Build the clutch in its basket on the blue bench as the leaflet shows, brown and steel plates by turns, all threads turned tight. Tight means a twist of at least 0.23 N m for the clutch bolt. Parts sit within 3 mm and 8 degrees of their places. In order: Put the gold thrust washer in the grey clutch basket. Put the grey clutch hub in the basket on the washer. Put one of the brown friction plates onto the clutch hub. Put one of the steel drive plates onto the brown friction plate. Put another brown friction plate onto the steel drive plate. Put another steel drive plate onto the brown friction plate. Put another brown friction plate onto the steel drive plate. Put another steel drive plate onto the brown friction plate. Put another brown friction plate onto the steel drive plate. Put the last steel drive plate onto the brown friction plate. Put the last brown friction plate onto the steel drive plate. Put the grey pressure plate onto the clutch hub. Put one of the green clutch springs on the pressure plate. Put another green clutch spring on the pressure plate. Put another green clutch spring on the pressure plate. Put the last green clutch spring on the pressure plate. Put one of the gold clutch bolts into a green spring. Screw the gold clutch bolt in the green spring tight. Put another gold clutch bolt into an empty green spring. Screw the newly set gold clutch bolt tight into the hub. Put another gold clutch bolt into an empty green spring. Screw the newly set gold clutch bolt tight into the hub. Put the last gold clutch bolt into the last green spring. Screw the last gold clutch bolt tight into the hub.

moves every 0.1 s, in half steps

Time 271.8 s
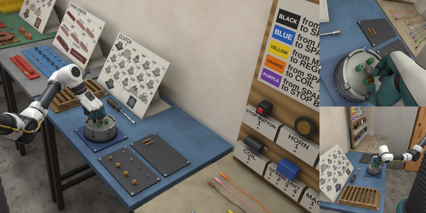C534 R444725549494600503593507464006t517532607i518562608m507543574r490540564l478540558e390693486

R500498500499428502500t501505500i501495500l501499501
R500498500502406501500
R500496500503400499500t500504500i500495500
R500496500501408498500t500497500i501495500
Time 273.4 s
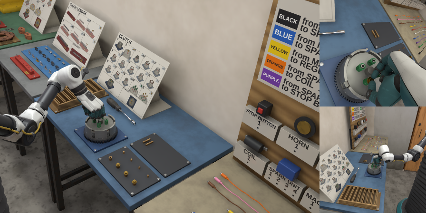C534 R444725549493600502595507470000t517535606i518556608m507543568r490540561l478539555e390694485

Rt500495501
Rt500499500
Ri499503500m500500503r500500502l500500502
Rt500501500m500500504
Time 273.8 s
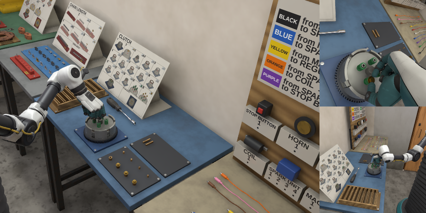C534 R444726549493600502595507470005t517532606i518560608m507543570r490540562l478540556e390694485

Rr500500502
Rm499500502r500500502l501500502
Rr500500502
Rm500500501r500500502
hold
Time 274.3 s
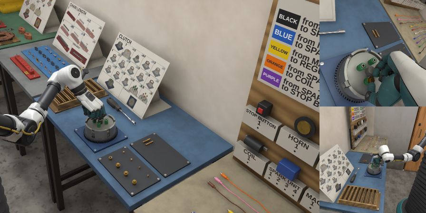C534 R444726549493600502595507470006t517532607i518562608m506543573r490540566l479540559e390694485

R498496499500488500500l500499501
R498496499500456500500
R501496498502424501500
R501496498503404499500
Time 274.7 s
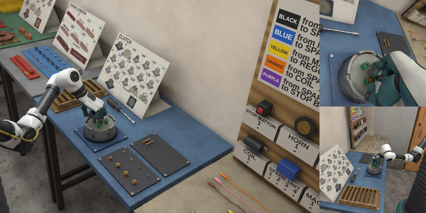C534 R444725549492600499599508508006t517532607i518562608m507543574r490540566l479539560e390698480

R500496500501392498500
R499496502501388498500
R498496503500388500500
R498496503502388501500
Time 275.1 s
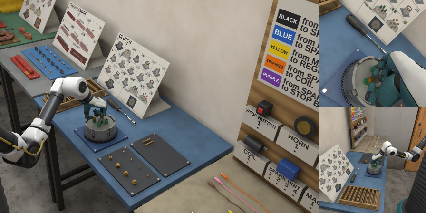C534 R445726550496600494563508577006t517532607i518562608m507543574r490540566l479539560e397704468

R498496503502388501500t500505500i501494500
R496496502502388501500
R496494502502394501500i501494500
R497496501502406501500t501501498i501496497
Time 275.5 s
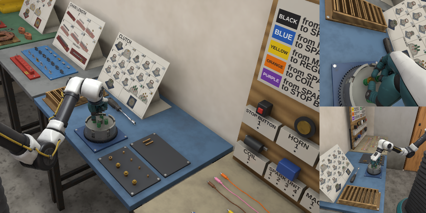C534 R445725550502600493490507599000t517535607i518558609m507543574r490540566l479539560e412701464

R496496500501432503500t501505496i502493494m500500498r500500498l500501498
R496496500501476503500t500502497i500497497m500500497r500500497l501500497
R498496499501520503500t500504498i500497499m500500497l501500497
R498496496500564500500i500496499m500500497r500500497l500500497
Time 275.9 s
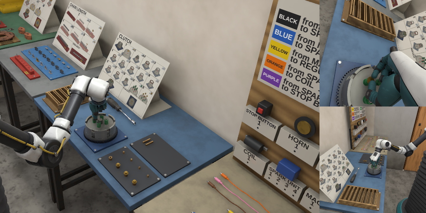C534 R445725550501600493482507598000t518535606i519556607m507543571r491540563l479539557e416699464

R498496496500590500500t501506498i501495499m500500497
R498498496500602500500t501507497i501494497m500500497r500501497l500501498
R498498496500604500500t501508497i501493497m500500497
R498498496498602499500t501509496i501492496m500501498r499501498l500501498
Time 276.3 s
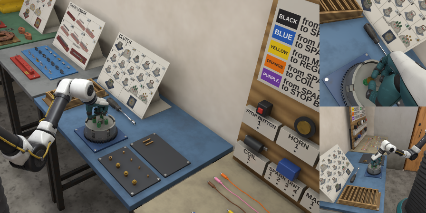C534 R445725550496600495552507585000t517536606i518556608m507543567r491541560l479540554e403704465

R498498496498604499500t501509495m500501498r499501498
R496498495498604499500t501510495i502491495m500501498l500501498
R495498497498596499500
R497498498498578499500t501511494i502489494m500500498r500501498
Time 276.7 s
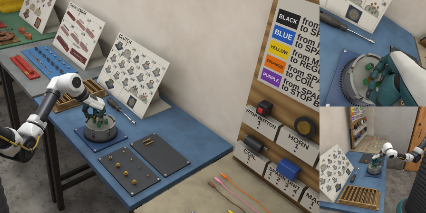C534 R445725549493600498595507531000t517536607i519556608m507545565r490542558l478541552e392702473

R497498498498552499500t501507496i501493496m500500499r500501499
R497498498498526499500t500501499i500499499m500500501r500500501
Rt500498500i500502500l500500501
Rt501496500i500504500
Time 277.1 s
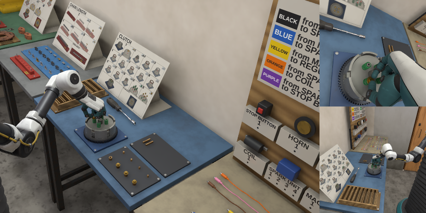C534 R445725549493600499599507514001t517535606i518557608m507544565r490542558l478541553e390700477

Rt500495501i499505500
Rt500498500m500499503r500500502l500499502
Rm500499505r500500503l501499504
Ri500501500m500500506r500501503l500500503
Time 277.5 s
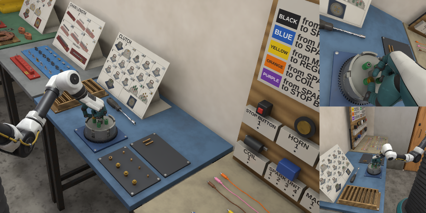C534 R444725549493600499599507515006t517532607i518562608m507543569r490542561l478540556e390700477

Rm499500505r500500503l500500503
Rm499500504
Rr500500502
Rr500500502l501500501
hold
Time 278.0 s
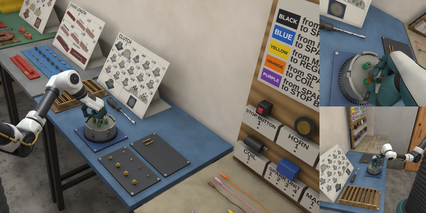C534 R444725549493600499599507515006t517532606i518562608m506543574r490542565l478540558e390700477

R498496499500488500500r500499501
R497496501500460500500l500499501
R499498502500432500500r500499501
R499498502502414501500r500499501
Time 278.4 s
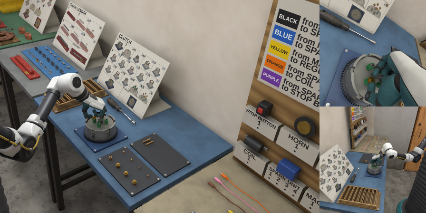C534 R445726550494600496588507547006t517532606i518562608m506543574r490541566l478539559e392702473

R500496500502404501500t500505500i500495500
R499496502503400499500
R498496503501404498500i501495500
R496496502500414500500t500498500i501494500
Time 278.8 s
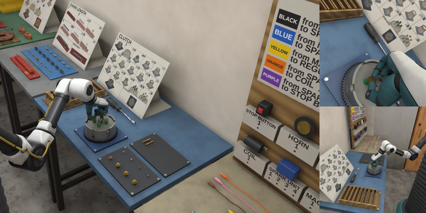C534 R445725550498600493537507593000t518535607i519558608m506543574r490540566l478539559e403704465

R497496501502438501500
R497496501502480501500i500499499
R497498498502522501500t500503498i500497497r500500499
R495498497500560500500t501508496i501493495m500500497r500500497l501500497
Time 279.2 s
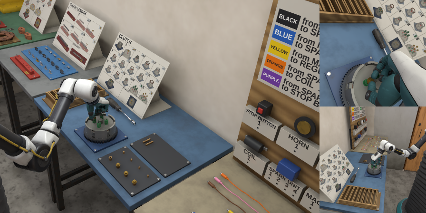C534 R445726550498600494532507595000t517534606i519555608m506543574r490540566l478539559e407703464

R497496493500586500500t501512494i502490494
R496496495500596500500t502511495m500500497r500500497
R496496495500598500500i502489494m500500497r500500497l501501498
R496498495500598500500m500500497l501501498
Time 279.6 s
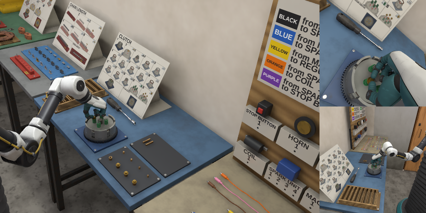C534 R445725549494600497584507553000t517534607i521555608m506544569r490540562l479540556e395704470

R495498497498598499500m500500497r500500497l500500498
R495498497497598501500m500500497l500500498
R494498498497590501500t504511494i499489493m500500497r500501497l500500498
R495498497498572499500
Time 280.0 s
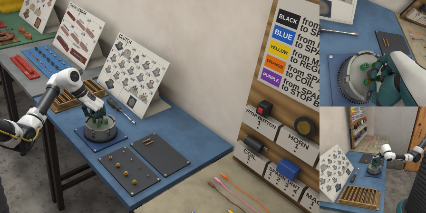C534 R445725549493600501599507490000t516535606i519555608m506544565r490541559l479540553e390698480

R495496497500550500500t503507497i500493496r500500499
R495496497500524500500t500501499i503498499m500500501r500499501l500500501
Rt499498500i503501500
Rt499496500i502504500r500500501
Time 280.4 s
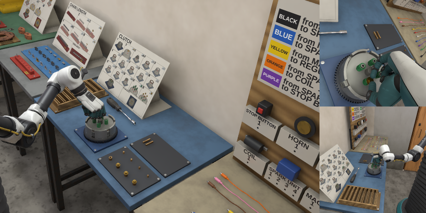C534 R444725549493600502596507474001t516534606i522555608m506544566r490540559l478540554e390695484

Rt499496500i501505500m500500501
Rt500499500i500506500m500500502r500500502l500500501
Rt501501500i499504500m500500505l500500503
Ri497502500m500500506r500500502
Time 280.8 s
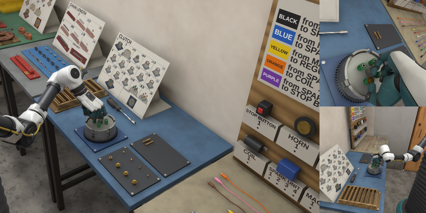C534 R444725549493600502596507474006t516532607i522562608m506543570r490540561l478540556e390695484

Rt501500500m500500505r500500502l500500503
Rt501500500i498500500m500500503r500500502
Ri498500500r500500502l500500502
Rr500500502
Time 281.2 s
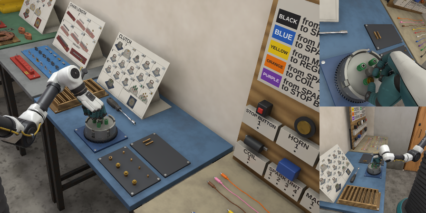C534 R444725549493600502596507474006t517532606i518562608m506543574r490540564l478540558e390695484

Rr500500502
R497498501500488500500r500500502
R497498501500456500500l501499501
R498498499500422500500
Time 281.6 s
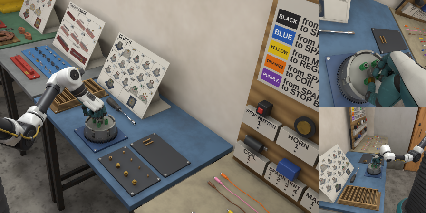C534 R444726549492600500600508495006t517532607i518562608m506543574r490540566l479539559e390697482

R498498499500400500500
R500496500501388498500
R501496503503386499500
R501496503502384501500
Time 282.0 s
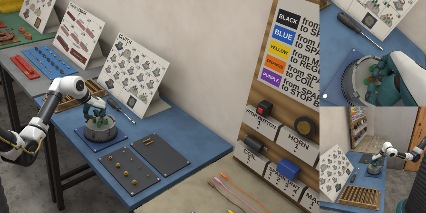C534 R445726550495600495572507569006t517532607i518562608m506543574r490540566l479539560e395704470

R498496503500384500500
R496496502500384500500t500505500i500495500
R494498501502384501500
R494496501501388503500i501495500
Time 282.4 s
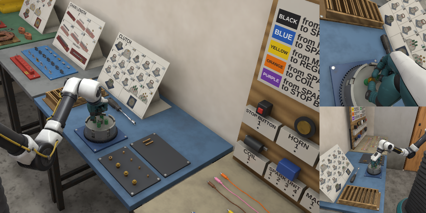C534 R445726550501600492497508600001t518535607i518558608m506543574r490540566l479539560e410702464

R496496502501402503500t500498500i501495500
R498496503501430503500i501495500
R497496501501474503500t500501498i500498498
R498498499501520503500t500504497i500497497m500500498r500501498l500500498
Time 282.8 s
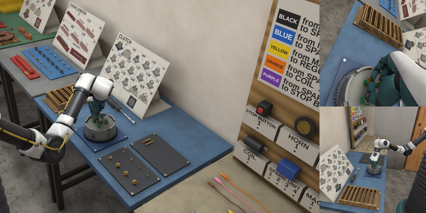C534 R444726551503600493459507591001t517533607i519555608m506543574r490540566l479539560e418697467

R499496494500560500500t500506498i500496498m500500497r500500497
R499496494500586500500m500500497l500500497
R498498496500596500500t501505498i501494497m500500497r500500497
R498498496500600500500t502506497m500500497l500501498
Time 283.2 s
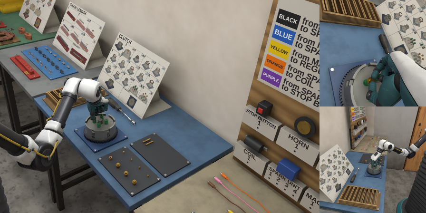C534 R445725550498600493520507598000t516534607i519555608m506543570r491540562l479539556e410702463

R498498496498598499500t503507497i502493496m500500497r500501498l500501498
R498500496498598499500
R496500495498598499500t502509496i501492496m500501498r499501498l500501498
R493498496498590499500
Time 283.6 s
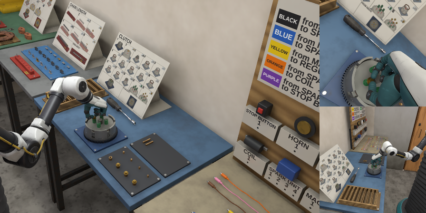C534 R445725550494600496578507562000t516535607i519555608m506544567r490541560l478541554e397704469

R495498497498574499500t503510495i501491495m500501498r500501498l500501498
R495498497498550499500t502506497i501494497m500500499r500500499l500500499
R495498497498526499500t501501499i500499499m500499501r500500501l500500501
Rt501498500i500502500
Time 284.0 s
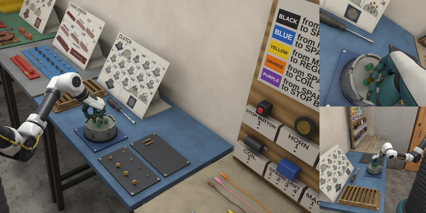C534 R445725549493600497593507536000t516534607i519556608m506544566r490541559l478541554e392702474

Rt501496500i500504500m500500501
Rt500496500i500504500
Rt500499500
Ri499503500m500500503r500500502l501499502
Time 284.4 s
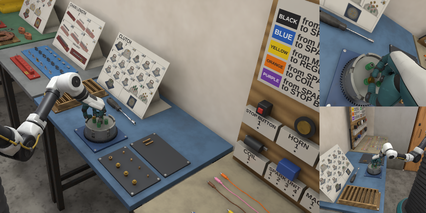C534 R444725549493600497593507536006t516531607i519560608m506544567r490541560l478541554e391702474

Rt501501500m500499505r500498503l501498503
Rm500500505r500499504
Rm500500502r500499503l500499502
Rm500500502r500500502l500500502
Rm500500502r500500502
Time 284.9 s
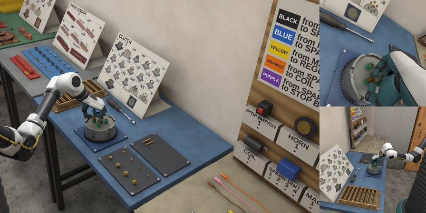C534 R444725549493600497593507535006t517532607i518562608m506543573r490540565l478539559e391702474

Rm500500502l500500501
R498492499t501497500i500502500
R498480499
R505470489t500498500
R520472468500504500500
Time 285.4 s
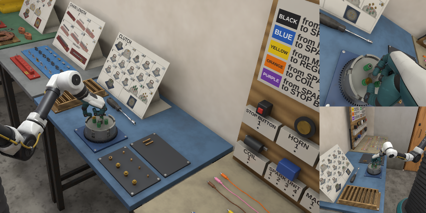C534 R445723549493600497593507535009t518529606i518564608m506543574r490540566l478539559e392702474

R538480448501506503500
R551484431501508503500
R558488421499508502500
R555498417498508503500
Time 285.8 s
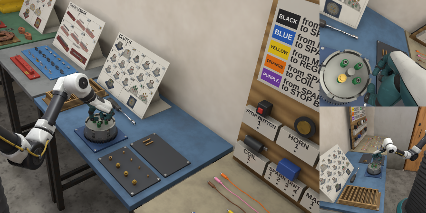C534 R455720536492600498595509531010t517529606i518564608m506543574r490540566l478539559e403704465

R551510416498510503500
R545522417499510502500
R541530417501508503500
R538536418501508503500
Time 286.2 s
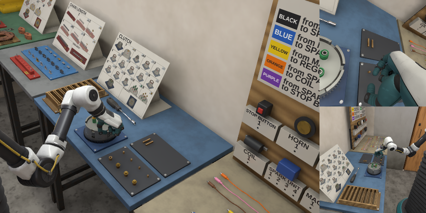C534 R466724518489599498596511524010t517529606i518564608m506543574r490540566l478539559e417705445

R535538418498508503500
R534538420498510503500
R532534428501508503500
R524524447502506501500
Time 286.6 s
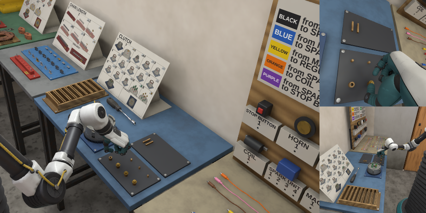C534 R474733502487599498597513518010t517529606i518564608m506543574r490540566l478539559e429699423

R515514469
R505504489499502502500
hold
hold
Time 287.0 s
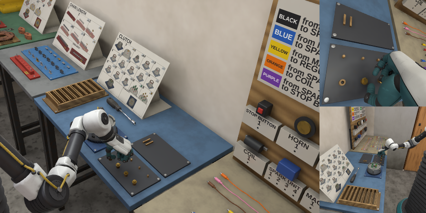C534 R476735497486599498598514516010t517529606i518564608m506543574r490540566l478539559e432695418

hold
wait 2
R499498502
hold
R499498502
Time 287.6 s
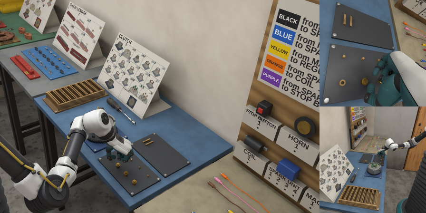C534 R476735497486599498598514516010t517529606i518564608m506543574r490540566l478539559e432695418

R499498502
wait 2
R497506501
R500516500
R500524500498500499500
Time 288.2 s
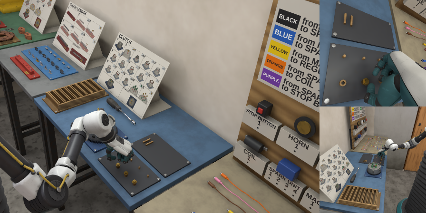C534 R476737497486599498598514516010t517529606i518564608m506543574r490540566l478539559e431696418

R497528501t500503500i500498500
R496524500t500502499i500497499
R496516500t500502500i500498500
R497508501t500501499i500498499
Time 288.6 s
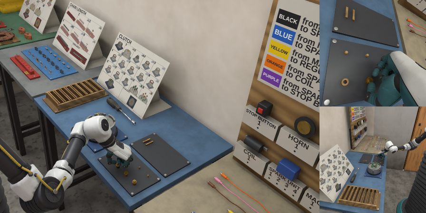C534 R476742497486599497598514516006t517531606i518562608m506543574r490540566l478539559e428699419

Rt500501500i500499500
Ri500498499
Rt500502500i500497500
Rt500504500i500495500
hold
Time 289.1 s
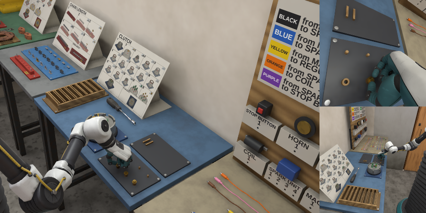C534 R476743497486599497598514516002t517534606i518559608m506543574r490540566l478539559e427699419

Rt500503500i500495500
Ri500495500
Rt500499499i500499499
Rt501502498i501497497m500500499r500501498l501500499
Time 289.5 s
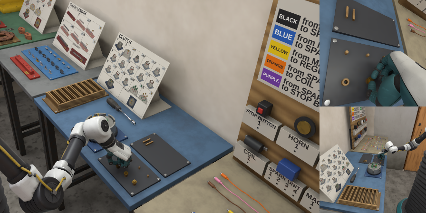C534 R476743497486599497598514516000t517535607i518556609m506543574r490540566l478539559e427699419

Rt501505497i501495496m500500497r500500497l501501497
Rt501506497r500500497
Rt501507497i501494497m500500497r500500497l501500497
Rm500500497r500500497l500500498
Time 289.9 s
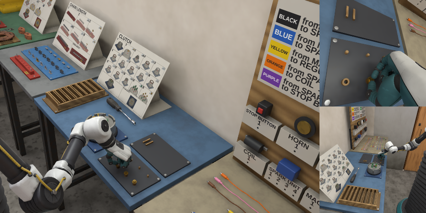C534 R476743497486599497598514516000t518535606i519556607m506543571r490540562l479540556e427699419

Ri501493497m500500497r500500497l500500498
Rm500500497r500500497l500500498
hold
R497486501m500500497r500501497l500501498
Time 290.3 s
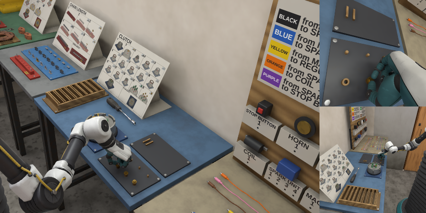C534 R476743497486599497598514516000t518535606i519555608m507543567r490540559l479540553e427699419

R497468501
R497454505500492500500m500500497
R494450510500484500500m500501498r500501499l500501499
R488458523500466500500
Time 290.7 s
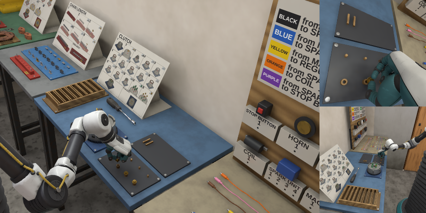C534 R475735498487599497597514522000t518535606i519555608m507544564r490541557l478541552e432696418

R482470536500446500500
R478474545500434500500m500501499r499501499
R474474548500428500500
R473472549500424500500
